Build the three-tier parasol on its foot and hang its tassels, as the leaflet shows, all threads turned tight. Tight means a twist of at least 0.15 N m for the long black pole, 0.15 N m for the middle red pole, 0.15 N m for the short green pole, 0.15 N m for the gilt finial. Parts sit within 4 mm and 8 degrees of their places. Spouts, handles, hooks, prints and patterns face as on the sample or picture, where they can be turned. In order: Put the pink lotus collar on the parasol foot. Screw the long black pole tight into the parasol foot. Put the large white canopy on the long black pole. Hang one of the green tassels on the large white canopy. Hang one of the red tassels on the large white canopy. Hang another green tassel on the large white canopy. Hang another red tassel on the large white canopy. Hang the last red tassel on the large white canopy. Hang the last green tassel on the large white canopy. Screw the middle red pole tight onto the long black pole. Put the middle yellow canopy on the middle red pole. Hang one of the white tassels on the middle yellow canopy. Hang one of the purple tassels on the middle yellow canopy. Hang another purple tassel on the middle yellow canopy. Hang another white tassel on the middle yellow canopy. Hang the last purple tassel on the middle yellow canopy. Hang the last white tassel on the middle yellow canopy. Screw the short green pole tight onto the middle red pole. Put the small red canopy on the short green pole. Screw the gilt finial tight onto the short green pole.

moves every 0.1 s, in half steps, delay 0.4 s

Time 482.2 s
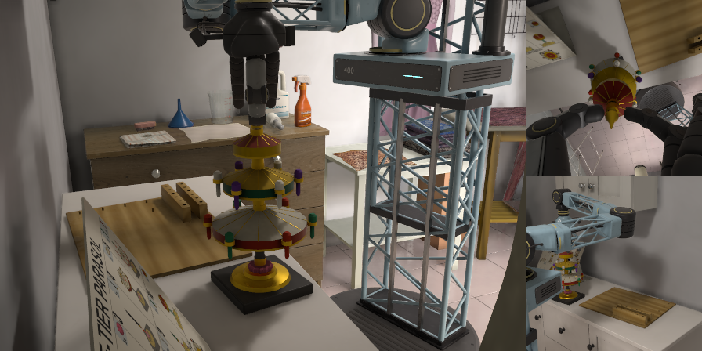C517 R495543464500600499495501600029t500473658i530624657m500525660r470624657e466496574

Rt500505500m500495500e501482503
R500500500500504500500e501468507
Rt500504500m500495500e502466505
R500498500500504500500t500503500m500495500
R500500500500508500500t500498500m500495500
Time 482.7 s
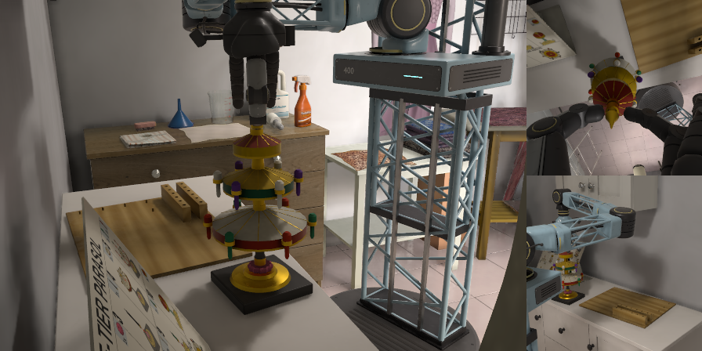C517 R495543463500600499495501600028t500473658i530624657m500525660r470624657e466496574

R499500502500532500500m500495500e500498500
R499500502500558500500t500500499m500500501
R500500500500578500500t500503499i500499501m500498499r500499501e501488503
R503500499500584500500t500505498i500495504m500496497r500496503e501488503
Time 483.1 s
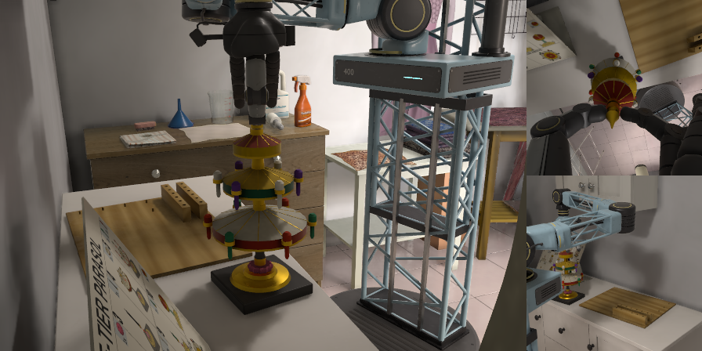C517 R495543463500600499497501600018t500477658i530624657m500518660r470624657e466491574

R503500499500584500500t500505498i500493506m500493496r500493506e501494498
R503500499500584500500i500492506r500492506
R501500498500586500500t500505498i500492506m500492497r500492506e502484501
R501500498500586500500i500492506r500492506e502486501
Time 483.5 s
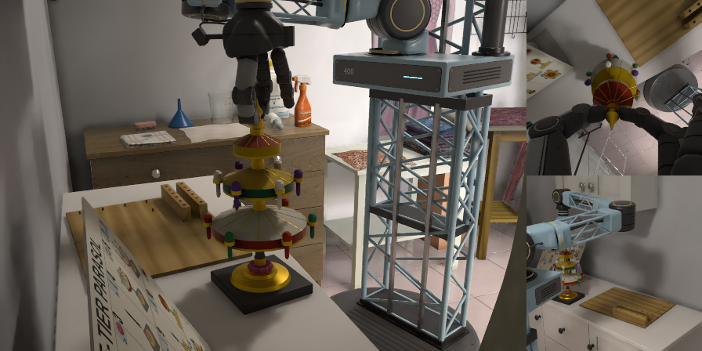C517 R495543463500600499532501595016t500477658i530624657m500516660r470624657e466489575

R501500498501586498500i500492505r500492505
R499500497501586498500i500492505m500492496r500492505e502486501
R499500497500586500500i500492505r500492505e502488501
R499500497500584500500i500492505r500493504e502488501
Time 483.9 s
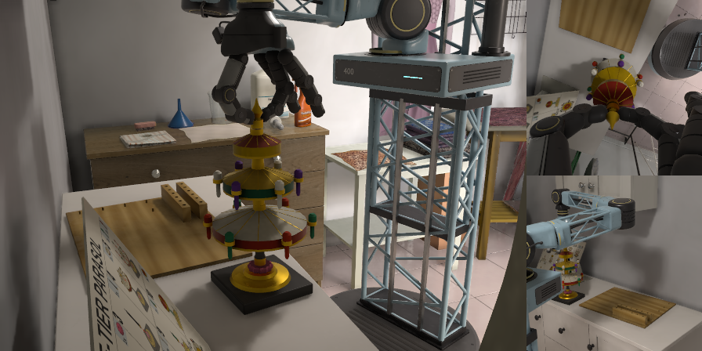C517 R496543463499600500580501560014t500478658i530615664m500516660r470616664e466486575

R499500497500584500500i500492504m500492496r500493504e503484499
R499500497500586500500i500492504r500493504e503484499
R496500498500586500500
R496500498500586500500i500496502r500495503e504484497
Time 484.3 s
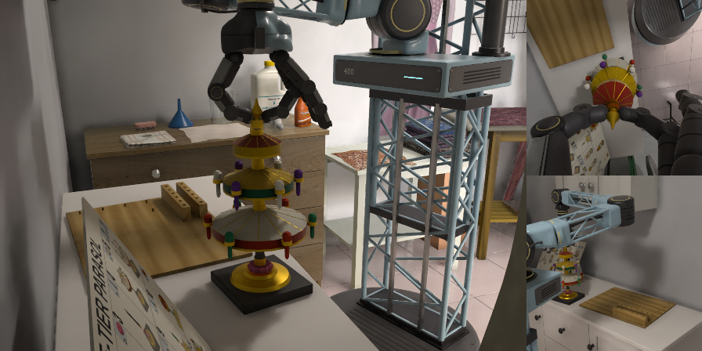C517 R496543463500600500600500503014t500478658i530606670m500516660r470606670e467483575

R496500498500586500500
R496502498500586500500e504486497
R496500500500586500500
R496500500501584498500e504484502
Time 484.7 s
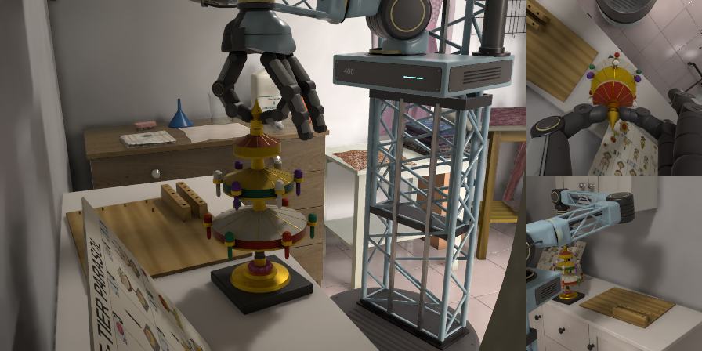C517 R496543463499600500584501446014t500478658i530597675m500516660r470598675e467480574

R496500500501584498500e504484502
R496500500501586498500
R495500502500586500500e504478505
R495500502500586500500e504484502
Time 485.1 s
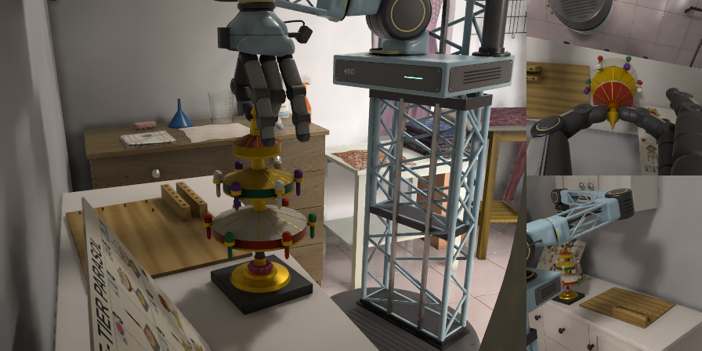C517 R496543462499600500538501407014t500479658i530595676m500516660r470595676e468476574

R495502502500586500500
R495502502500586500500e505476503
R495500504500586500500
R495500504501586498500e506478506
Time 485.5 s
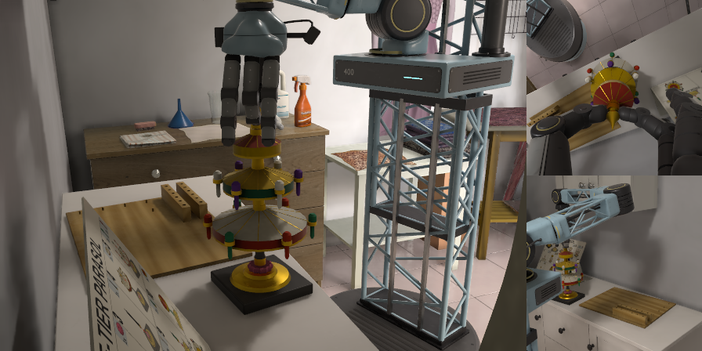C517 R496543462500600501479501402014t500479658i530595676m500516660r470595677e469471574

R495500504501586498500
R495502504500586500500e506478506
R497500505500586500500
R497500505500584500500e508474507
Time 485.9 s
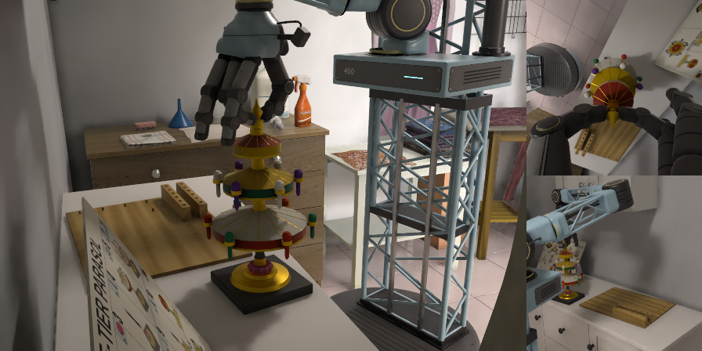C517 R495543462500600500427500432014t500478658i530595676m500516660r470595677e471466575

R499502506500584500500e509474505
R499502506498586499500
R500500504499586497500e511470504
R500500504501586498500e512472502
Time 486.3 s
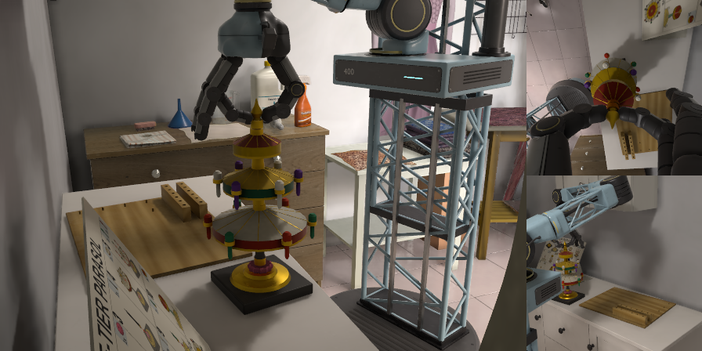C517 R495543462500600500401500486014t500478658i530595676m500515660r470595677e472461575

R500502504500586500500
R500500504500580500500e514468499
R501500503500552500500
hold
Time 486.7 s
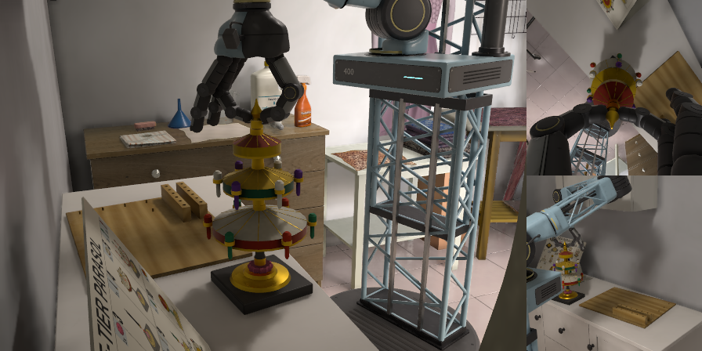C517 R495543463500600500411501545014t500478658i530595676m500515660r470595677e475455575

hold
hold
R501502503500500500500t500503499m500496498
Rt500499500m500499500
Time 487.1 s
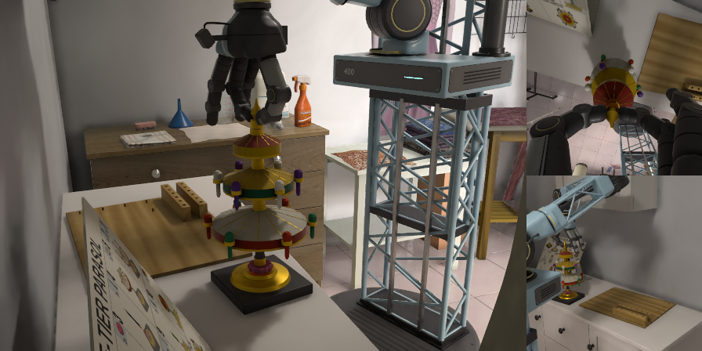C517 R495543463500600500445500583014t500478658i530595676m500515660r470595677e478449575

R501502503500498500500m500501500
R499502502498488499500t500499500
R500500500498462499500t500499500m500502500e491518504
R500500500500438500500t500499500m500502500e485530503
R500500500500422500500t500495500i500502499m500506500r500502499
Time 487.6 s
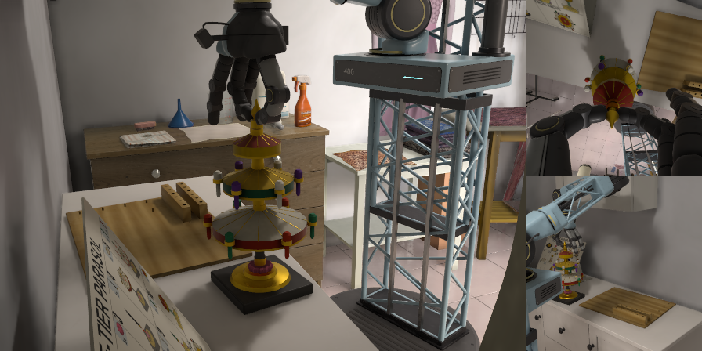C517 R495543463500600500446500584014t500477658i530595676m500515660r470595677e478448575

R498500499500416500500t500493500i500515492m500508500r500516491e486532501
R500500500500414500500t500495500i500517491r500519489e486536501
R499500497500414500500t500499500i500516490r500519488e487536500
R499500497500414500500t500502500i500515489r500515489e487534500
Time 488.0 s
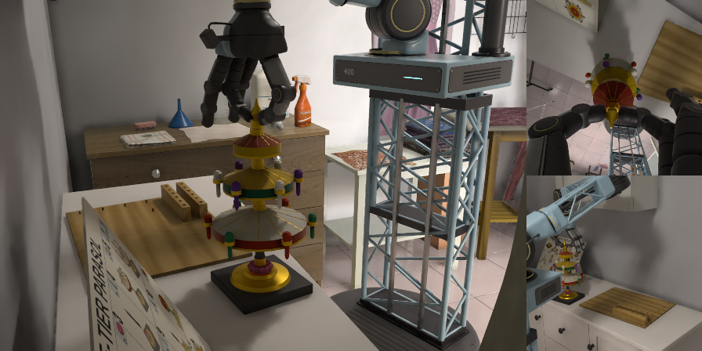C517 R495544463501600500428501569018t500476658i530595676m500517660r470595677e476452575

R501500498499414502500i500513490r500511492
R500500500500416500500m500501500r500507494e489530499
R501500498500416500500
R501500498500414500500i500502498e490532497
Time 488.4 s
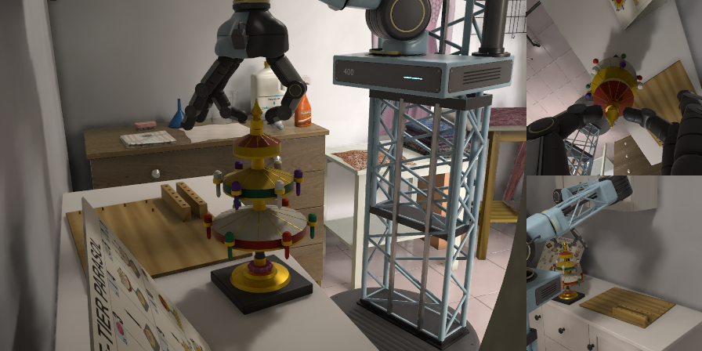C517 R495544463501600500400501509030t500471658i530613666m500524660r470615665e473460575

R501500498499414502500r500501499
R501500498500414500500e492528498
R502500501500416500500e493528496
R502500501500416500500
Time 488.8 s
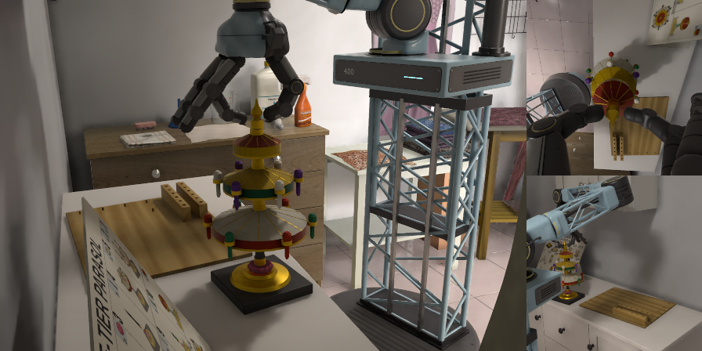C517 R495544463501600500409501458029t500472658i530623658m500525660r470623658e471464575

R502500501499414502500e495524497
R503500499499414502500
R501502498500414500500e495526497
R500498500500416500500e496522495
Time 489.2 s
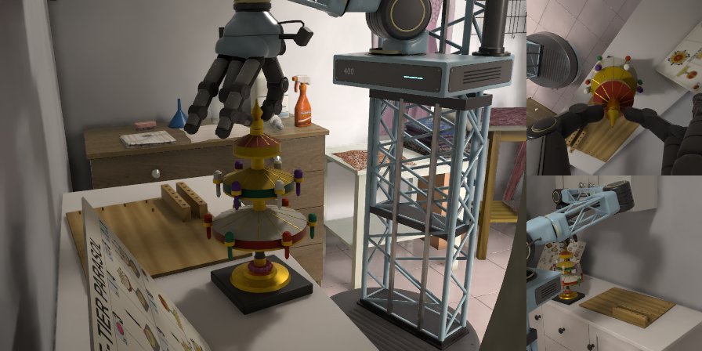C517 R495544462500600501456501410030t500472658i530624657m500525660r470624657e469471575

R502500501500416500500e495524497
R502500501500416500500e496518498
R502500501502414501500e496520498
R502500501499414502500
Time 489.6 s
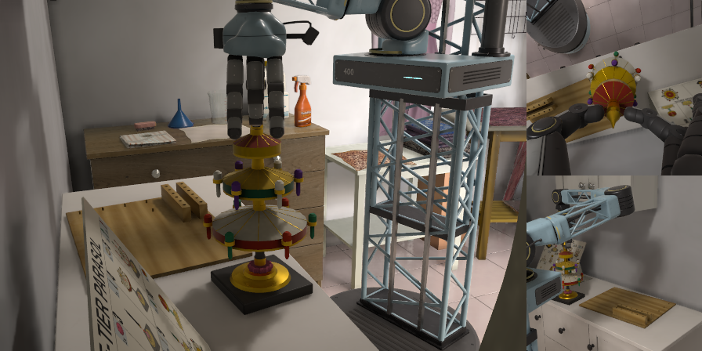C517 R495544462500600500508500400030t500472658i530624657m500525660r470624657e469474575

R502500501499414502500e496516503
R501500503500416500500e496522498
R501500503500416500500
R500500500500414500500e497516501
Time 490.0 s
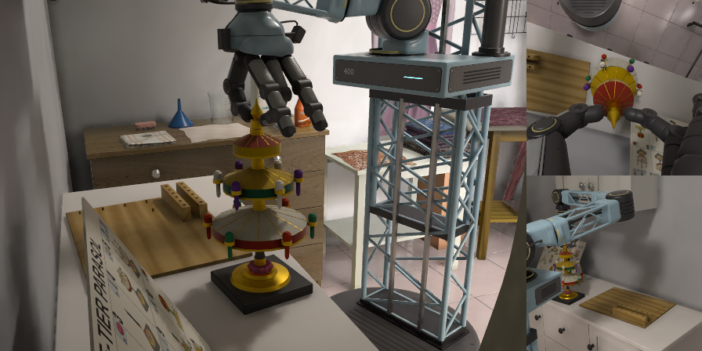C517 R495544463500600500563500423030t500472658i530624657m500525660r470624657e468479574

R501500503499414502500e497516501
R500500500499414502500e497516501
R499500502499416502500e498514499
R499498502502416501500e498516499
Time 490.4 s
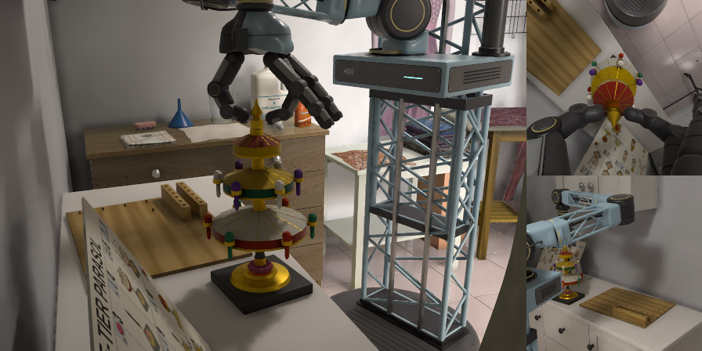C517 R496544463500600500596500472030t500472658i530624657m500525660r470624657e467482575

R499500502502414501500
R500500500500414500500e498514499
R499500502500414500500e498514499
R499500502500416500500e498516499
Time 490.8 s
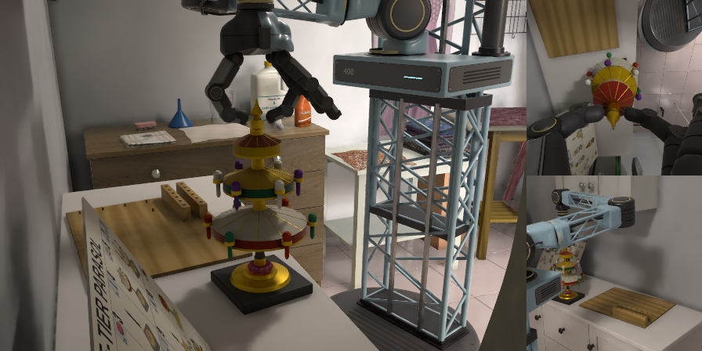C517 R496544463500600499595501532030t500472658i530624657m500525660r470624657e466486575

R500500500499416502500e499514497
R500500500499416502500
R499500502500420500500e499512497
R497500501500448500500
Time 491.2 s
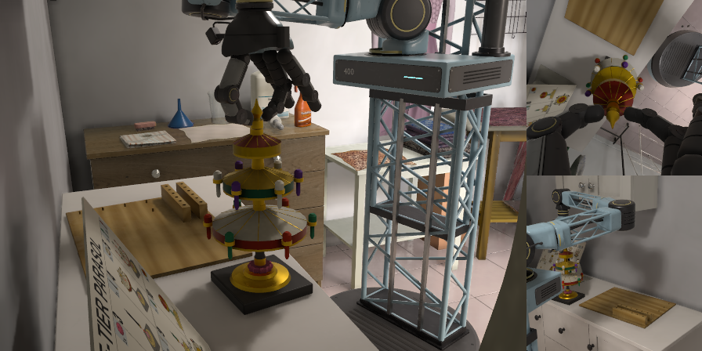C517 R495543463500600500559500581030t500472658i530624657m500525660r470624657e466488575

hold
hold
R502500501500500500500
hold
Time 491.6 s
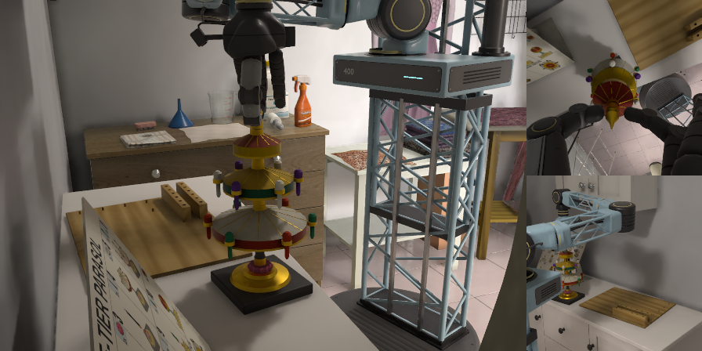C517 R495543464500600500504500600030t500472658i530624657m500525660r470624657e466491574

hold
R500498500500502500500t500504500m500497500
R500498500500504500500t500505500m500495500
hold
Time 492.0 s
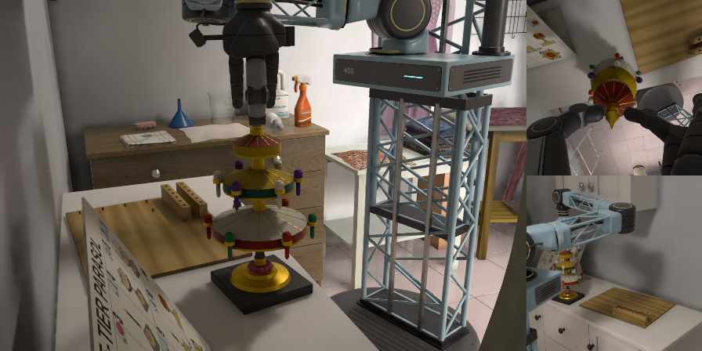C517 R495544463500600499495501600030t500472658i530624657m500525660r470624657e466491574

R500500500500502500500t500504500m500495500
R500500500500502500500t500498500m500495500
R500500500500508500500m500495500
R502500501500532500500m500495500e501498498
